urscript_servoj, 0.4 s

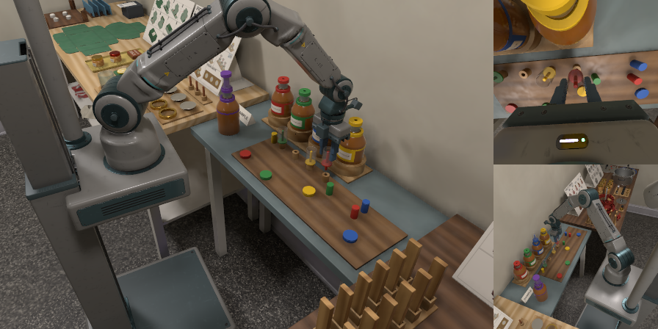R joints 27 49 18 92 -21 41 -8, 603 -149 114, 1 -1 -100, 14 -99 1, 33. Torso joints 552. Base. Camera -25 -903 816, 34 72 -61, 90 -44 -2
servoj([0.4785, 0.8538, 0.3068, 1.6143, -0.3585, 0.7140, -0.1384])
rq_move(178)
set_torso([0.552])
set_base([0.000, 0.000, 0.0000])

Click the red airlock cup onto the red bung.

servoj([0.3961, 0.7206, 0.3417, 1.6103, -0.3045, 0.8517, -0.0719])
rq_move(254)
set_base([0.000, 0.000, 0.0001])
